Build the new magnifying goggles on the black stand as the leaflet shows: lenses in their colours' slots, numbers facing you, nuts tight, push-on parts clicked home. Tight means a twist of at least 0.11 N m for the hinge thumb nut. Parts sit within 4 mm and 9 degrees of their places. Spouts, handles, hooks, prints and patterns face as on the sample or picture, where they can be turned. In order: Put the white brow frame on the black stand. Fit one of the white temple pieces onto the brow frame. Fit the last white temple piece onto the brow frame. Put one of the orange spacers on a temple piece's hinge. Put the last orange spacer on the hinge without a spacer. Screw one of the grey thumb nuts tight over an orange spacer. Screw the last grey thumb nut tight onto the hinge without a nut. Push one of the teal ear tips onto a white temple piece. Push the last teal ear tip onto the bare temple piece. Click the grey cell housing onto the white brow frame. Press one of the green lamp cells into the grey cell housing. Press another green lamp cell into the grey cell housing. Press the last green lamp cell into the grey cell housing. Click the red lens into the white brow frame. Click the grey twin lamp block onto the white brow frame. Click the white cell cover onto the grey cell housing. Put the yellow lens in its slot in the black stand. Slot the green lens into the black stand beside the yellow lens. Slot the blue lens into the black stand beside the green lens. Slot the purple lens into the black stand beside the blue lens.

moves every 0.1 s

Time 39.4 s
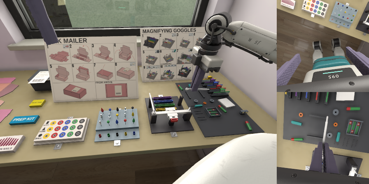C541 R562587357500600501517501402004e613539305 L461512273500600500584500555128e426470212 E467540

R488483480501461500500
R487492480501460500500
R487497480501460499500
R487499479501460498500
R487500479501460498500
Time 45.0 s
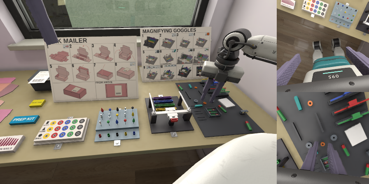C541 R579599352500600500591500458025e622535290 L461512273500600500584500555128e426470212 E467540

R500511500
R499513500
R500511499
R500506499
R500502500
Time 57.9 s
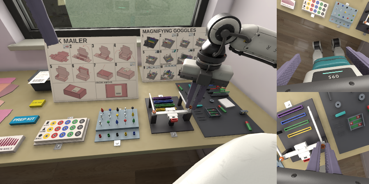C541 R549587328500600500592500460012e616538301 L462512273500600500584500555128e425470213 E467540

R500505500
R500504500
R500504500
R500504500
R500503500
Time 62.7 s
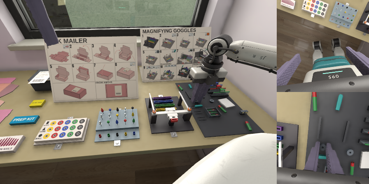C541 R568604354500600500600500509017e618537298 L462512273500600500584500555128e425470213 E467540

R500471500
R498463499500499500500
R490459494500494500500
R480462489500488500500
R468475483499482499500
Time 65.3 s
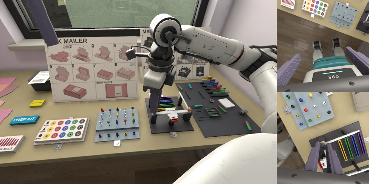C541 R514587325500600500542500591017e586542327 L461512273500600500584500555128e425470213 E467540

R500504500
R500504500
R500503500
hold
hold
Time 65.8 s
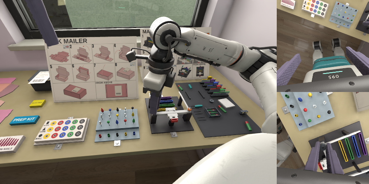C541 R514588325500600500542500591017e586543327 L461512273500600500584500555128e425470213 E467540

R500501500500523500500
R500501500500547500500
R500501500499555500500
R500501500499555500500
R500501500500555500500e501496500
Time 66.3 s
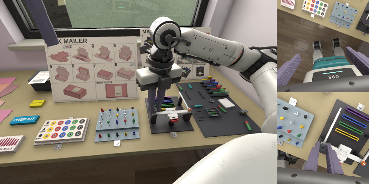C541 R514588325500600500596500526017e586543327 L461512273500600500584500555128e425470213 E467540

R499501500500555500500
R499501500500556501500
R500501500500556500500
R500501500500555500500
R499501500500555501500
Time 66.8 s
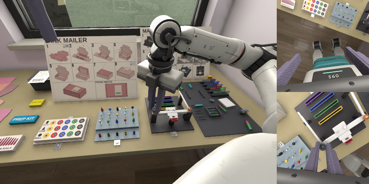C541 R514587325500600500571500430017e586541327 L462511273500600500584500555128e426470213 E467540

R499501500500556501500e502496499
R499501500500556501500
R499501500500555501500
R499501500500555501500
R499501500500556501500
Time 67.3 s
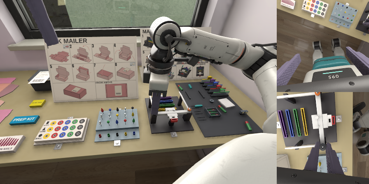C541 R514588325500600500474500403017e587540327 L462512273500600500584500555128e425470213 E467540

R499501501500556501500e502497500
R499501501500555501500
R499501501500555501500
R499501501500556501500
R499501501500556501500
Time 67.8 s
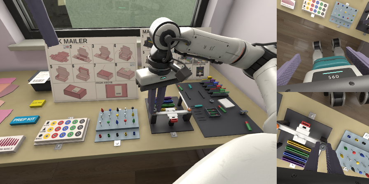C541 R514588325500600500403500475017e587540327 L462512273500600500584500555128e425470213 E467540

R499501501500555501500e502496499 Le500501500
R500501501500555501500
R500501501500556501500
R500501501500556500500
R500501501500556500500
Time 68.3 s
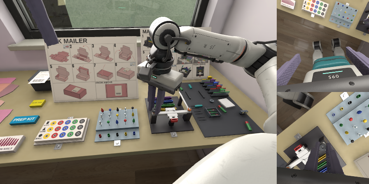C541 R514588325500600499430500571017e587538327 L461512273500600500584500555128e425470213 E467540

R500501501500552501510
R500501501500532501500
R500501501500511500500
hold
hold
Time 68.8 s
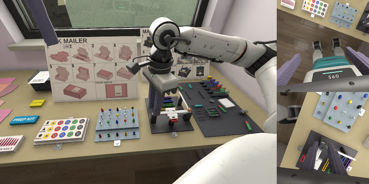C541 R514588325500600499463501593027e587538326 L462512273500600500584500555128e425470213 E467540

hold
R500499500501496500500
R500500500501476500500e503497499
R500500500500454500500
R500500500500444500500
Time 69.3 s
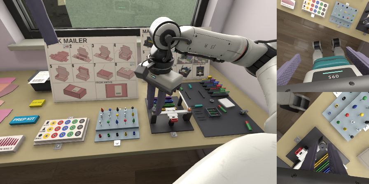C541 R514588325500600500433500574027e587538326 L461512273500600500584500555128e425470213 E467540

R500500500500442500500
R500500500500442500500
R500500500500442500500
R500500500500442500500e501501500
R500500500500442500500
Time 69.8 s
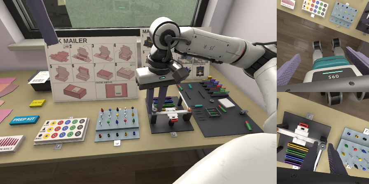C541 R514588325500600500407500463027e587539327 L462512273500600500584500555128e425470213 E467540

R500500500500442501500
R500500500500442501500
R500500500501442500500e501500501
R500500500501442500500
R500500500500442500500
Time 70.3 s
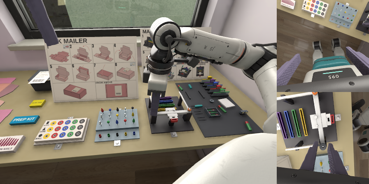C541 R514588325499600500490500400027e587540327 L461512273500600500584500555128e425470213 E467540

R500500500500442500500
R500500500500442500500
R500500500500442500500e501499500
R500500500500442500500
R500500500501442500500
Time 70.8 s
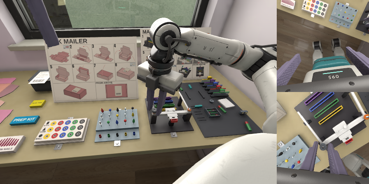C541 R514589325500600500584500446027e587541327 L462512273500600500584500555128e425470213 E467540

R500500500501442500500
R500500500500442500500
R500500500500442500500
R500500500500442500500
R500500500500442500500e501498500
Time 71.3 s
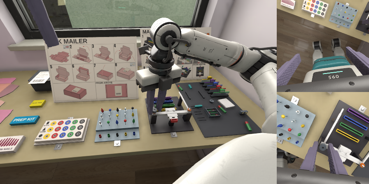C541 R514589325499600500586501550027e586543327 L461512273500600500584500555128e425470213 E467540

R500500500500442500500
R500500500501443500500
R500500500501447500472
R500500500500466500500
R500500500500488500500
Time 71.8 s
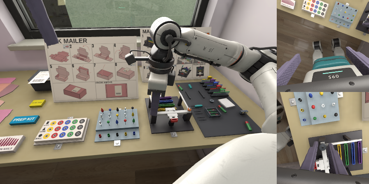C541 R514588325499600500521501598027e586543327 L461512273500600500584500555128e425470213 E467540

hold
hold
hold
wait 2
R500500500500524500500
R500500500500548500500
